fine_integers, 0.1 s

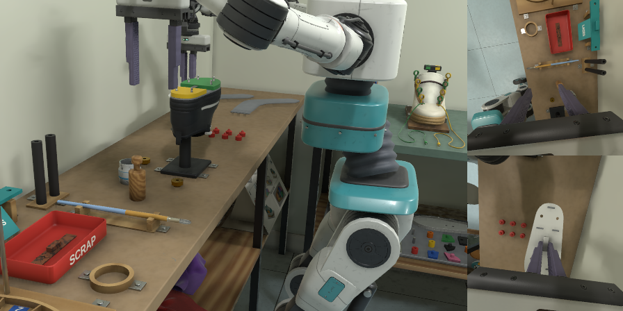R 555 -269 149, 0 0 -100, 100 1 0, 13. L 392 362 291, 0 0 -100, 100 -1 0, 70. Base. Camera -19 1282 485, 24 -91 -32, -96 -27 4
55542,-26880,14919,22109,22313,69,1300,39240,36203,29136,22327,22073,-9,6978,0,0,0

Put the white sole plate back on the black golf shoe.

54523,-24491,20813,22104,22342,10,0,39238,36219,29132,22321,22064,-12,6978,3,2,0
